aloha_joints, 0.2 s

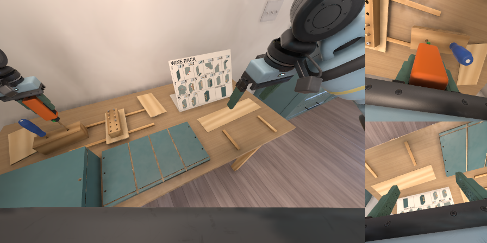R joints 106 40 -53 113 88 -115 48, 468 -196 327, 16 6 -99, -35 94 0, 110. L joints 115 62 -83 60 86 -95 25, 548 574 212, 0 1 -100, -46 89 0, 42. Torso joints 420. Base. Head 0 50. Camera 184 0 563, 64 0 -77, 0 -100 0
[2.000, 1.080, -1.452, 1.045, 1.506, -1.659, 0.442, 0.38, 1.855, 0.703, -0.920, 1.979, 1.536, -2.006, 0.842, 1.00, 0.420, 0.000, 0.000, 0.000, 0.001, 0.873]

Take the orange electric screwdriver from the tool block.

[2.056, 1.066, -1.430, 1.027, 1.490, -1.735, 0.437, 0.29, 1.854, 0.704, -0.920, 1.979, 1.536, -2.006, 0.841, 1.00, 0.420, 0.000, 0.000, 0.000, 0.001, 0.873]
